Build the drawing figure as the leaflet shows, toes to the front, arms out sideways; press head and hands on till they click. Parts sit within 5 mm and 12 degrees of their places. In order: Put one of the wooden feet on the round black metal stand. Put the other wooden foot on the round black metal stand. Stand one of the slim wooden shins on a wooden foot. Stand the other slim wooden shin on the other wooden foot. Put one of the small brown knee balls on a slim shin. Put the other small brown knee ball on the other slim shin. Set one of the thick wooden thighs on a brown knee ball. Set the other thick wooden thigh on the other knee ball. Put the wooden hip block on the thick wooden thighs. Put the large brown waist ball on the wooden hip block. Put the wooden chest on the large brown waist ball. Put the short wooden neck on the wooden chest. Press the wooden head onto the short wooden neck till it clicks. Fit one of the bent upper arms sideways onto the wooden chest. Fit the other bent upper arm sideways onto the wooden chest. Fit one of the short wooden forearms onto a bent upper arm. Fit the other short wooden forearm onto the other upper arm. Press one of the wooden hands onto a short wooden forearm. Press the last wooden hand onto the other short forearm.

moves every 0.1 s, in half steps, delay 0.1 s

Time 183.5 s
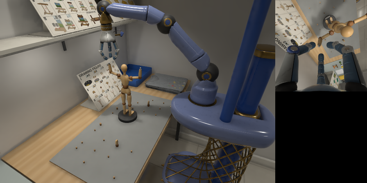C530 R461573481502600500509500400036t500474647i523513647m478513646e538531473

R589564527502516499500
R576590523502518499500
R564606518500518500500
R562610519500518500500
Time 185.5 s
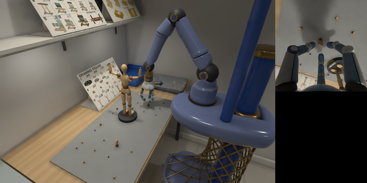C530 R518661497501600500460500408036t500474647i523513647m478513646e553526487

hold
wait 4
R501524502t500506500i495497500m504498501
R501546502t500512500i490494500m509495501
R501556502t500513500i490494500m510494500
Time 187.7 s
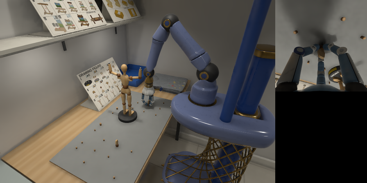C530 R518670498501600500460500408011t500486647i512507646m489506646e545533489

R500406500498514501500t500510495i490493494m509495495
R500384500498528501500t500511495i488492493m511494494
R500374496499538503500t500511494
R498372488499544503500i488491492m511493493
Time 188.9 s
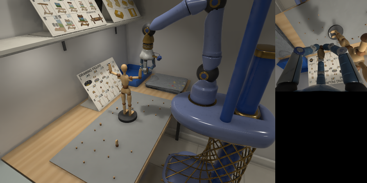C530 R512599481495600502402496481011t500486646i512507646m489506645e586508455

R479390434496556502500
R478394433495552503500
R475416423495544503500
R475446418496536502500
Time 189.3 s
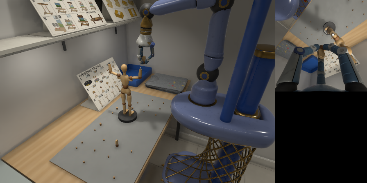C530 R508577467493600503402492520011t500486646i512507646m489506645e591507449

R481488442498524501500
R488520473498512501500
R496526493t500510495i491492494m509495495
R499514498t500508497i493493496m507497497
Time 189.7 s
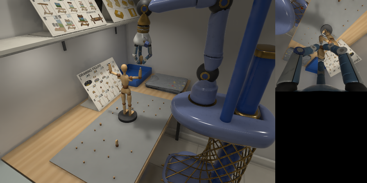C530 R504576457493600504406492534011t500486646i512507646m489506645e590507449

hold
Rt500509496
R500500500m507495496
hold
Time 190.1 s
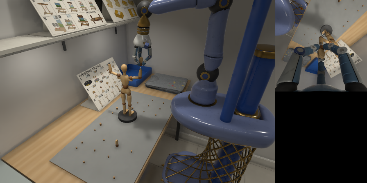C530 R504577457493600503406492534011t500486647i513507646m489507646e590507449

hold
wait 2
R500502500500502500500
R499506503498508501500
R499510503498510501500
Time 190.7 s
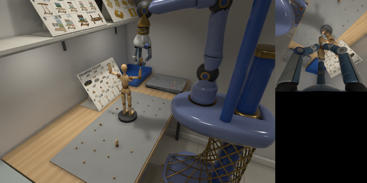C530 R504578457493600503407492537011t500486647i513507646m489506646e590507449

R499512503500510500500
R501510502
R500508500
R500506500
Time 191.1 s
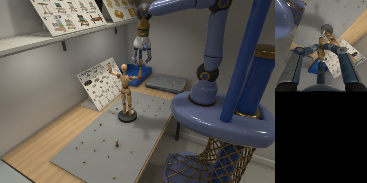C530 R504580457493600503409492541011t500486647i513507646m489506646e589507450

R498506501
R498508501
R500508500
R500508500
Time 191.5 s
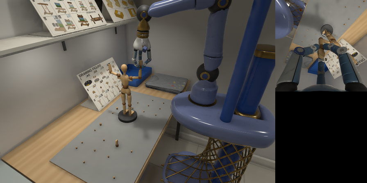C530 R504582458493600503409492541011t500486647i513507646m489506646e589507450

R500506500i491493495m506495497
R498508501
R498508501
hold
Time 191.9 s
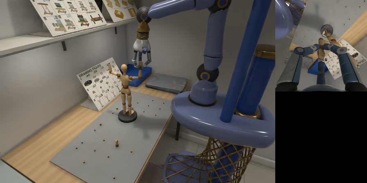C530 R504583458493600503409492541011t500486647i513507646m488506646e589507450

hold
hold
R503502501501500502500
R503510501503500510500
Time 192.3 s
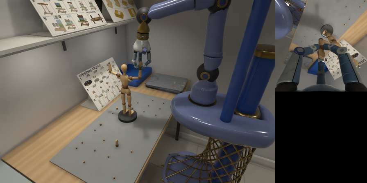C530 R504583458493600503409492540011t500486647i513507646m488506646e588507450

R504520498507500517500
R505528497509500522500
R504526498509500522500
R502516499506500515500
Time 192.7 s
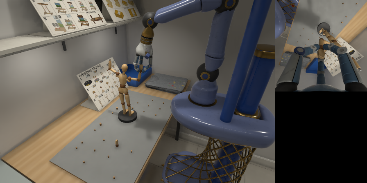C530 R504588457480598508411479540011t500486647i513507646m488506646e594507446

hold
hold
hold
hold
R498492501498500492500
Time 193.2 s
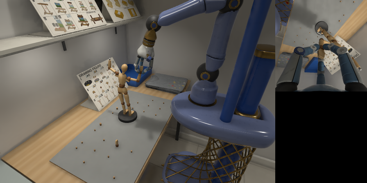C530 R504589457476597510412474539011t500486647i513507646m488506646e598508444

R496482502494500485500
R496478502492500481500
R496480502492500484500t501511495i490492494m509494495
R496482502492500486500t501512494i489491493m510493494
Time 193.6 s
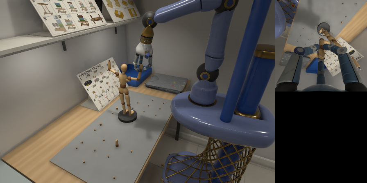C530 R504586458484599507410483540011t500486647i513507646m488506646e593507447

R499486503496500488500t501512494i488491493m511493494
R499492503498500492500t501509495i491493495m506496496
hold
Rt501509495
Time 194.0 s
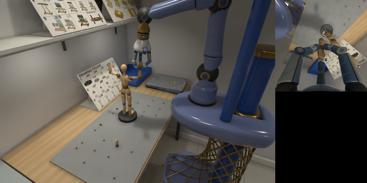C530 R504583458493600503409492541011t500487646i513507646m488506646e589507450

Rt501509496m506496497
Rt501507497i494495497m505497498
R500498500t500502499i498498499m502499499
R500496500t500499500i501500500m499500500
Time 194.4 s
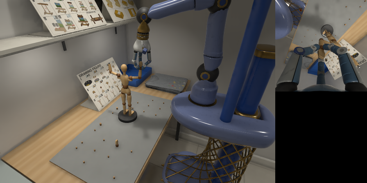C530 R504583458493600503409492541012t500487646i513507646m488506646e589507450

Rt500499500i501500500m499500500
R500496500t500498500i501501500m498501500
R500496500i502501500m498501500
R500494500t500494500i505503500m495503500
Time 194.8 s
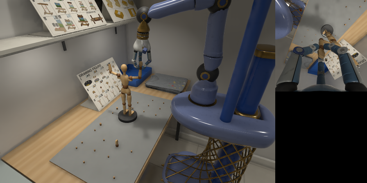C530 R504583458493600503409492541015t500484647i514508647m487507646e589507450

R500486500t500490500i508505500m492505500
R500474500i507504500m492505500
R499456498
R496446493
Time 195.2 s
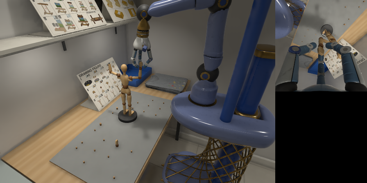C530 R504580458493600503409492541032t500475647i521512647m480511646e589507450

R480448467500498500500
R461466439499494498500
R449514425496490497500
R448562428496488497500
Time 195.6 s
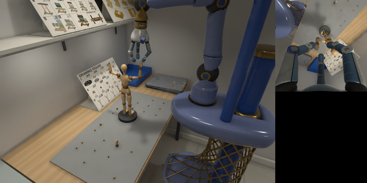C530 R500570451493600503408492539036t500474647i523513647m477513646e585508452

R453590432496486497500
R457598437496484497500
R459602440495482498500
R461604439495480498500
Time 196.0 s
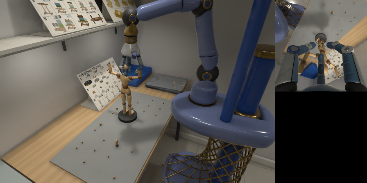C530 R490585437496600501405496530036t500474647i523513647m477513646e570510456

R461604439495480498500
R460602442495480498500
R460602442493480499500
R461604444493480499500e414556500
